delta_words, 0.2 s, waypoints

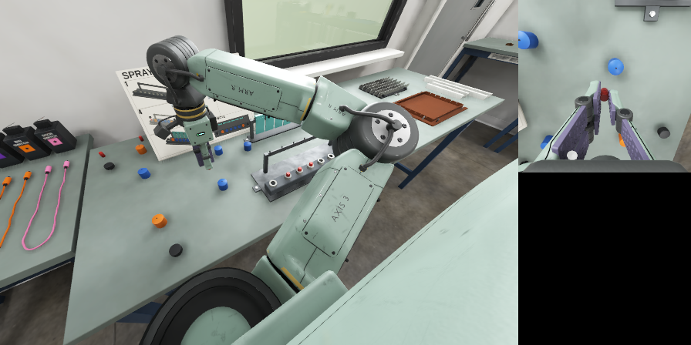R -148 342 349, -1 100 0, 49 1 -87, 10. Base. Camera 454, 0 74 67, 100 0 0

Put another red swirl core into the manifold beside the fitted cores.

R right 55 up 14 away 12 tipaway 0 close 10 B500500500
